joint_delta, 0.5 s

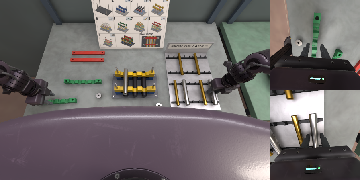R joints 91 79 -127 101 -54 -6 -71, 362 -431 20, 0 0 -100, 1 -100 0, 36. L joints 94 92 -125 112 -61 -11 19, 311 434 50, 0 0 -100, 100 5 0, 38. Torso joints 838. Base. Head 0 68. Camera 111 0 668, 37 0 -93, 0 -100 0

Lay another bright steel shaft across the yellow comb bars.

R505506504506491499500464 L500501500500500500499500 B500500500
